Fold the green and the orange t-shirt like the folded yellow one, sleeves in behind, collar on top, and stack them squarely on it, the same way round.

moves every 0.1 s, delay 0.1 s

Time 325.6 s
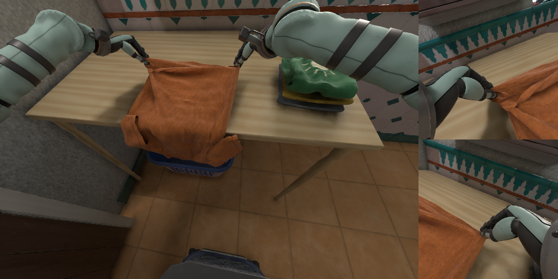C557 R517567364452586519515487598000t513538604i518543606m503539606e586539277 L442567375552586504485514402000t514465605i518456606m503462605e390543281 E510533

B512500500
B522500500
B531500500
B539500500
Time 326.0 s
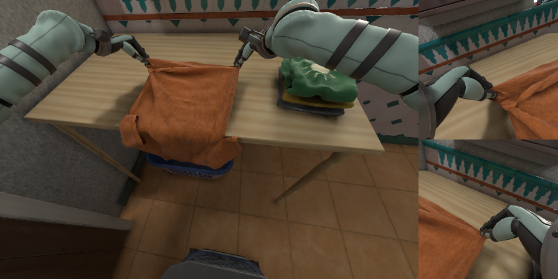C556 R517567365452586519515486598000t513538604i518543606m503539606e586539279 L443567376552585505485514402000t514465605i518456606m503462605e390544283 E510533

B545500499
B550500499
B553500500
B554500500
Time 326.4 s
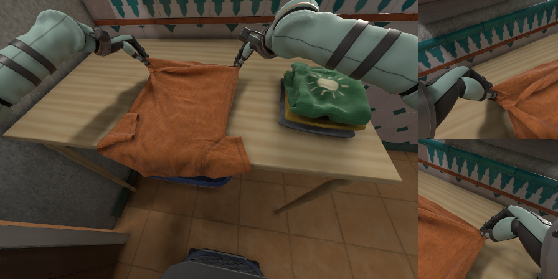C556 R517568364452586519515487598000t513538604i518543606m503539606e586539278 L443567375552585504485514402000t514465605i518456606m503462605e390543282 E510533

L500498499 B553500500
B550500500
B546500499
B539500499
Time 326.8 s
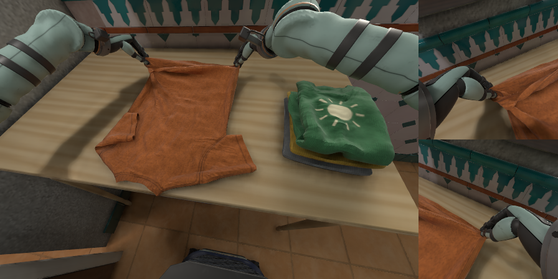C557 R517568364452586519515487598000t513538604i518543606m503539606e586538277 L442567375552586504485514402000t514465605i518456606m503462605e390543281 E510533

B531500500
B522500500
B512500500
hold
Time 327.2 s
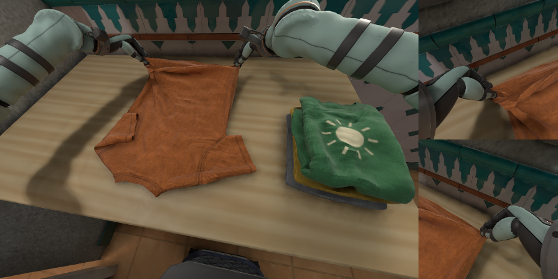C557 R517567363452586519515487598000t513538604i518543606m503539606e586538276 L442567374552586504485514402000t514465605i518456606m503462605e389543280 E510533

hold
hold
hold
hold
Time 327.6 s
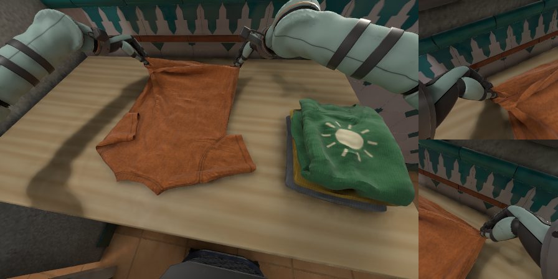C556 R517567364452586519515486598000t513538604i518543606m503539606e586539278 L442567375552585505485514402000t514465605i518456606m503462605e390543282 E510533

hold
hold
hold
hold
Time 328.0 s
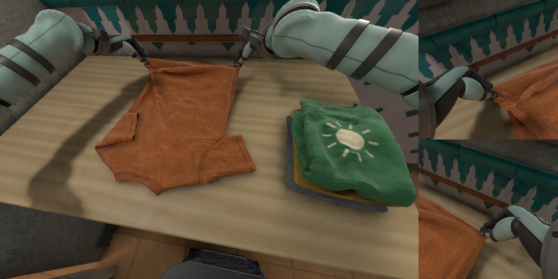C557 R517567364452586519515487598000t513538604i518543606m503539606e586539277 L442567375552585504485514402000t514465605i518456606m503462605e390543281 E510533

hold
R501502500499500497500 L501502501500500503500
R500505500498500495500 L502505503500499506500
R500507501497501493500 L502507505499499508500
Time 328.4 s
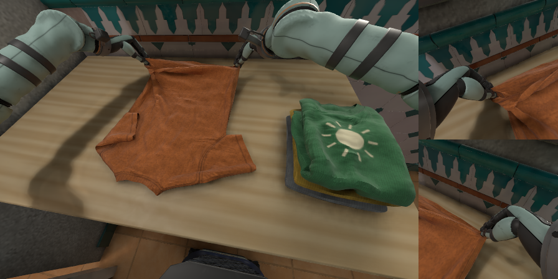C557 R517568364454587518515487598000t513538604i518543606m503539606e585538277 L442568376550586504485514402000t514465605i518456606m503462605e390543282 E510533

R501508502497501492500 L503509506499499509500
R500510502497501491500 L503510506499499510500
R500510502496501491500 L503510506499499511500
R500510502496501491500 L502509506499499510500
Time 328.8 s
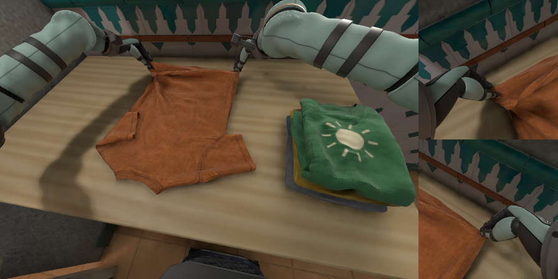C557 R517572365463592515514490598000t513538604i518543606m503539606e580538279 L443572378540591504485511402000t514465605i518456606m503462605e395543285 E510533

R500509501497501491500 L503509506499499510500
R500508501497501492500 L502509505500499509500
R500506501498500494500 L502507504500499507500
R500503499499500496500
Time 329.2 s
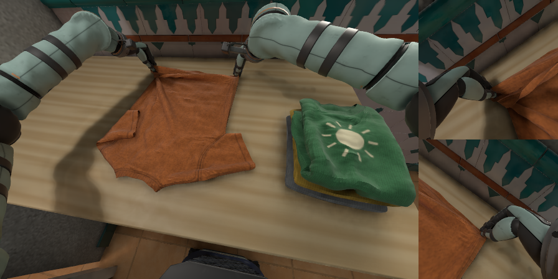C557 R518578366477597509515494599000t513538604i518544606m503539606e573538281 L443578382525597503485506401000t514465605i518456606m503462605e400543289 E510533

L501499499500500502500
R501498498
hold
L501498499
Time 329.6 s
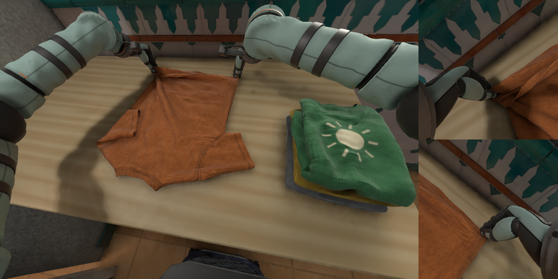C557 R517579367480598508515495599000t513538604i518544606m503539606e571538282 L443579382521598502485505401000t514465605i518456606m503462605e401543290 E510533

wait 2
L501498499t503466481
L501498500t502477489i498514493m501502497
L501497501t500499497i500496499m500488500
L501497502t498515499i499485500m500477502
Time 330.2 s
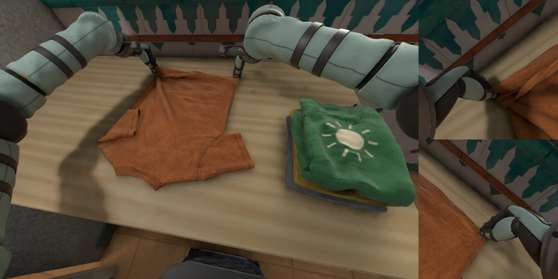C557 R517579367480598508515495599000t513538604i518544606m503539606e571538282 L443579383521598502485505401000t514465605i519456606m504462605e402543290 E510533

L502497502t497519499i497484499m500481501
L502497502t498521500i498486499m500485500
L501497501t499510500i499494500m500495499
L501498501t500503500i499498500
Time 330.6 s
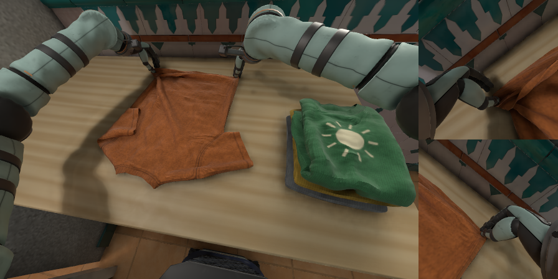C557 R518579367480598508515495599000t513538604i518544606m503539606e571538282 L444579385521598502485505401026t513480604i518441605m504441606e403543291 E510533

L501498501t500499500
L501498501t500498500i500501500
hold
hold
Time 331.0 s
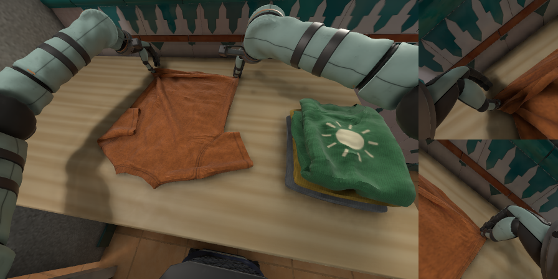C557 R517579367480598508515495599000t513538604i518544606m503539606e571538282 L444579386521598502485505401031t513483604i518439605m504439605e405543292 E510533

hold
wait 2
L501498497
hold
hold
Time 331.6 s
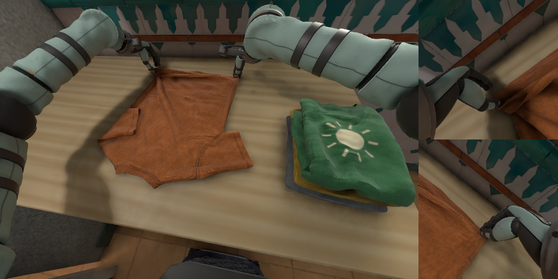C557 R517579367480598508515495599000t513538604i518544606m503539606e571538282 L444579386521598502485505401030t513482604i518440605m504439605e405543292 E510533

hold
L502497504
L503497510
L503497511
L502496509501500500500
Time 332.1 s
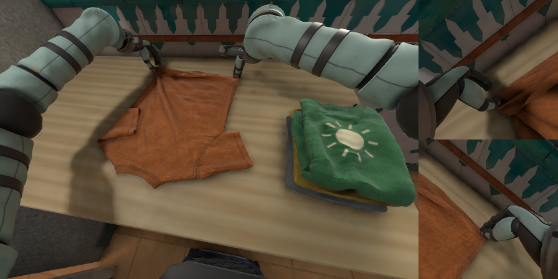C557 R518579367480598508515494599000t513538604i518544606m503539606e571538282 L444578387521598502485505401030t513482604i518440605m504439605e408544294 E510533

L499494504503500499500
L497491499505500499500
L494487498506500500500
L492485498506500499500t499500500
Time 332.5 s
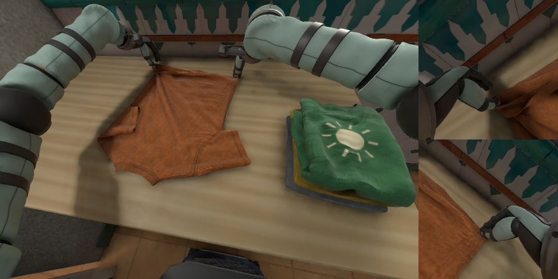C557 R517579367480598508515495599000t513538604i518544606m503539606e571538281 L444577391522597506485509402030t513482604i518440605m504439605e410544294 E510533

L492484499505500499500
L492485499504500500500
L495490498503500500500
L498495498t498499500
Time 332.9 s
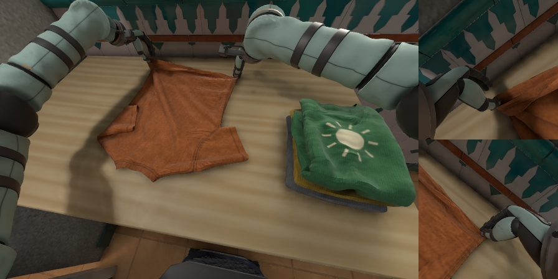C557 R517579367480598508515495599000t513538604i518544606m503539606e571538282 L440571392523597513485516402030t514483604i518440605m504439605e406542293 E510533

hold
Lt497499500
Rt504528484i497478488
Rt502518490i498486493m501496496 L503499497
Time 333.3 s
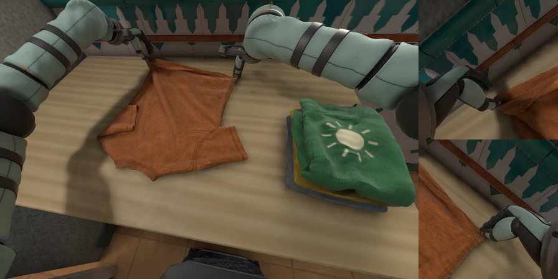C557 R517579367480598508515495599000t513538604i518544606m503539606e571538282 L439570392523596514485518403031t514483605i518440605m504439605e405542292 E510533

Rt500496499i500503499m500511501 L504501496t496498500
R502498499t499481501i500515500m500520500 L505502496501500500500
Rt500478501i500516500m500520500 L505501496
R501498500t499478501i500516499m501518499 L506501496501500500500
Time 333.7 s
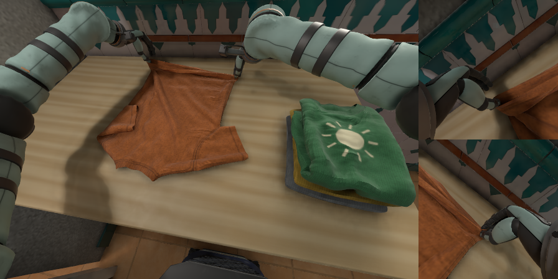C557 R518579367480598508515495599009t513530604i518552606m503551606e571538282 L441572391523596515486518403029t511481605i518440605m504439605e404543292 E510533

Rt500491500i500507499m501507499 L507500496
R500498500t500498500i500501499m501502500 L507499496501500500500t502501500
R501497501i500499500m500498500 L507499496
R501497501 L507499496501500499500
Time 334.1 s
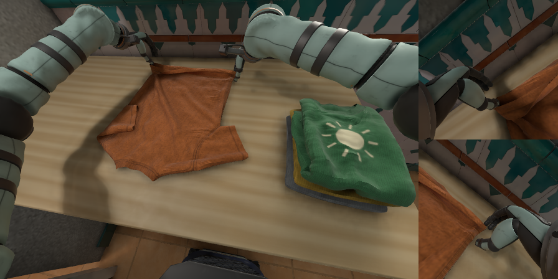C557 R518579368480598508515495599033t513517604i518562605m504562605e571538282 L444572390523596516486520403029t511481605i518440605m504439605e404543291 E510533

R501497501t500501500 L507498497502500499500
R501497502i500499500 L508495500503500500500
R502496504 L509492502504500500500
R502494504 L509488505506500499500e508497504
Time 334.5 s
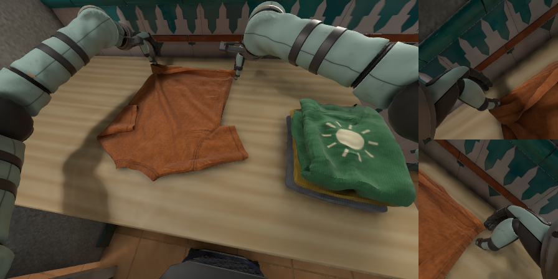C557 R518578369481598508514495599030t513518604i518561605m503561605e569538282 L447572390524595519486523404030t512482605i518440605m504439605e403544291 E510533

R501493504 L508485506506500499500
R501492502 L505484503
R501491500 L503486500
R501487498 L500487496498500500500
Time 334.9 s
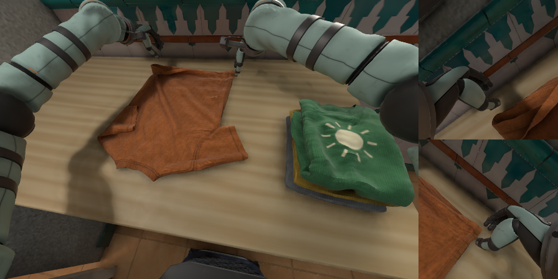C556 R518576372480598508515495599030t513518604i518560605m503561605e566538282 L449567393525594525486529405030t512482605i518440605m504439605e405542292 E510533

R501484496 L497489491495500501500
R500482494 L494489488495500501500
R500480494 L493489486495500501500
R501480494 L492490485495500501500
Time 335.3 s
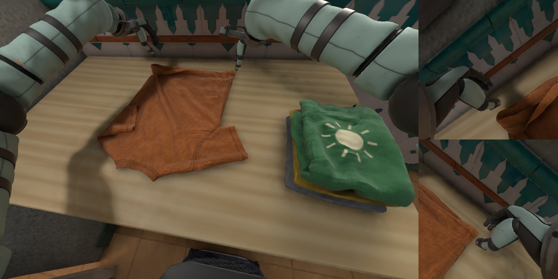C556 R518570371480598508514495599030t513518604i518560605m503561605e567535282 L447563390524595519486523404030t512482605i518440605m504439605e404539292 E510533

R500483494 L493492486496500501500
R500489495 L496494491
L499497496499500500500
hold
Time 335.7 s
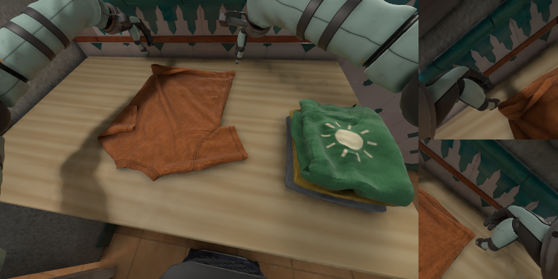C556 R518564369480598508514494599030t513518604i518560605m503561605e567532282 L444561386523596514486518403030t512482605i518440605m504439605e401537290 E510533

hold
L501497498
hold
R501497497 L501497498
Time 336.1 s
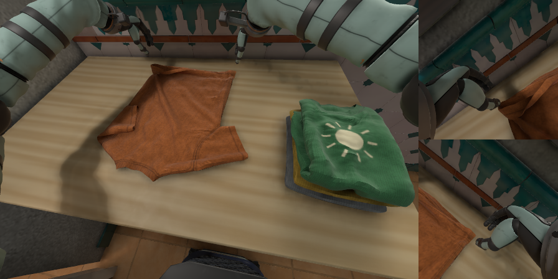C556 R518564369480598508514495599030t513518604i518560605m503561605e567532282 L444560385523596514486518403030t512482605i518440605m504439605e401537290 E510533

L501497498
hold
hold
R495498489500497500500 L502499497501499501500t500502500i500498500m500498500
R488497481500493500500 L503499495502498501500t500508500i500492500m500493500
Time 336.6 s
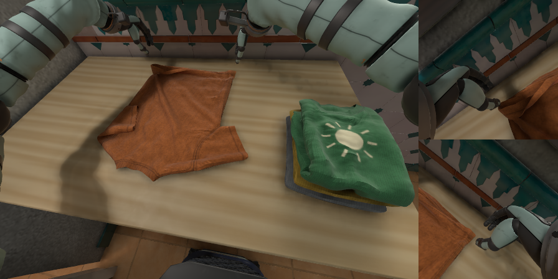C556 R518564369480598508515495599030t513518604i518560605m503561605e568532282 L444560385523596514486518403030t512482605i518440605m504439605e401537290 E510533

R485496477501491499500e509498498 L503499493503498501500m500493500
R483496476501490499500e507497498 L504500492504498501500
R481497475500490499500 L504501493504497501500i500498500
R480497474500489500500 L504501493504497501500
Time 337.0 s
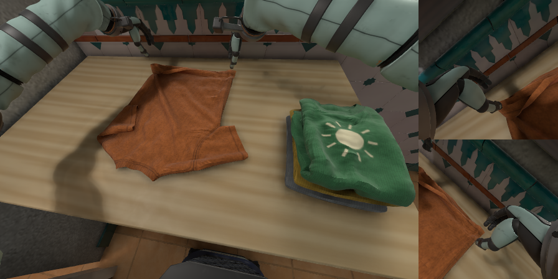C556 R511563360481598507502493600030t513518604i518560605m503561605e572530281 L445561383521596519489522403044t512489605i518432605m504433605e398537288 E510533

R479498473500488500500 L504502493503497502500
R478498473501488499500 L504502493504497502500
R477498473501488499500 L504502492504497502500
R475497472500487499500 L504502492504497501500
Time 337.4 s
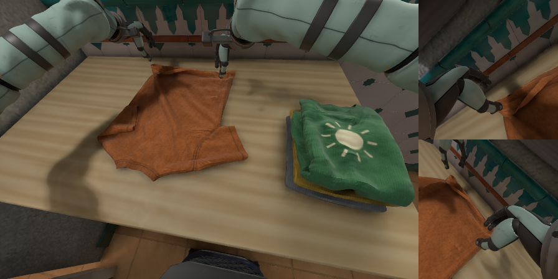C556 R502563349481598505485492599030t513518604i518560605m503561605e574530280 L447562381518595525493527404045t512490605i518432605m504432605e396537286 E510533

R474497472500486499500 L503502493505496502500
R473498472501486499500 L503503494505496502500
R473499472501486499500 L504504494505496502500
R472498473501486499500 L504504494505496502500
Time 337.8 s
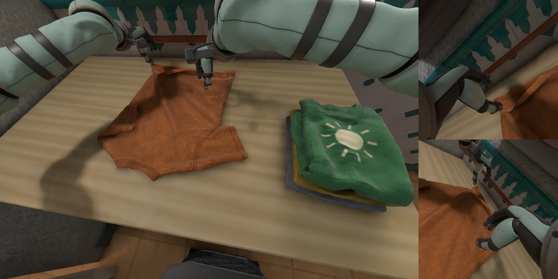C556 R490563338482598503465491593030t513518604i518560605m503561605e573530281 L448564379514593533497534406045t512490605i518432605m504432605e394538285 E510533

R471498473501486499500 L503503495505497502500
R471499474500486498500 L502503495504497501500
R469500474500486497500 L502504495504496502500
R468500475501486497500 L502503496505496502500
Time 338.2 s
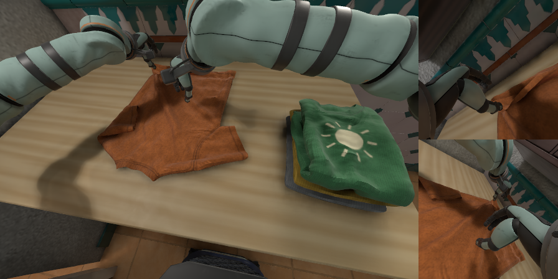C556 R477563326485599500446492584030t513518604i518560605m503561605e567530282 L449567377509591540501540408045t512490605i518432605m504432605e393540284 E510533

R467502476501486497500 L502504497505496502500
R467503477501487496500 L502504498505496502500e504504504
R467505478501487496500e471501500 L502504498504496502500
R468506479501487497500 L501504498504496502500
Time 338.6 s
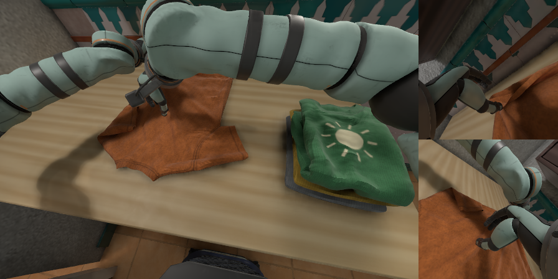C556 R463564316491600499429494571030t513518604i518560605m503561605e556530283 L449569377504588547506547412045t512490605i518432605m504432605e393541284 E510533

R471506481501488497500 L501504498504496502500
R473507482501488497500 L501504499503496502500
R476507484501488497500 L501504499503496502500
R479508486502489498500 L501504498503496503500
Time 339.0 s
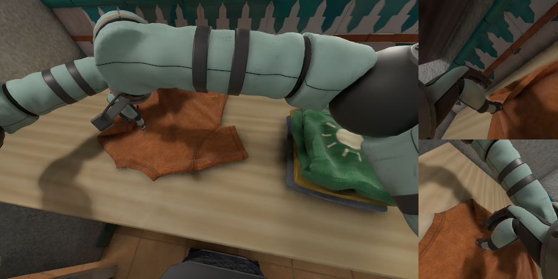C557 R450568308497600499417498556030t513518604i518560605m503561605e543531282 L449571377499586552510552415045t512490605i518432605m504432605e394543285 E510533

R483510488501490499500 L501503498503497502500
R486512489501490499500 L501503499503497502500
R489516491500491499500 L501503499502497502500
R492518493500493500500 L501503499502497501500
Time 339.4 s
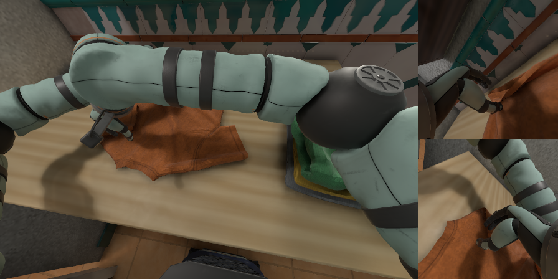C557 R441573303500600500409500542030t513518604i518560605m503561605e535535280 L449573377493583555512556418045t512490605i518432605m504432605e396546286 E510533

R496511496500496501500
hold
hold
hold
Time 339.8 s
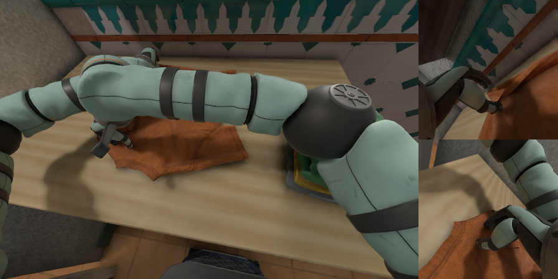C557 R439578301500600500406500535030t513518604i518560605m503561605e533539280 L449575377491582557514557419045t512490605i518432605m504432605e397547287 E510533

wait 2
L500499499
R501499500 L500500500
hold
R501498499
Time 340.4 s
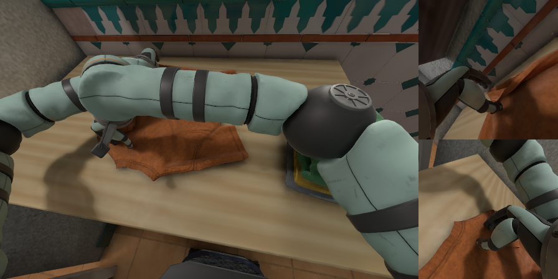C557 R439578302500600500406500535030t513518604i518560605m503561605e533540280 L449575377491582557514557419045t512490605i518432605m504432605e397548287 E510533

hold
hold
R501501499 L501499498
R501503499 L501500499
R501504499 L501501500
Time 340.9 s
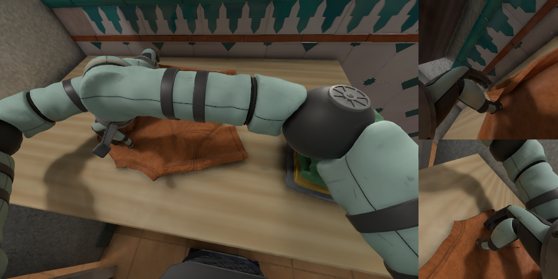C557 R439579302500600500406500535030t513518604i518560605m503561605e533540280 L449575377491582557514557419045t512490605i518432605m504432605e397548287 E510533

R501504498 L500500500
R501503498 L500499501
L500498503
L500498505
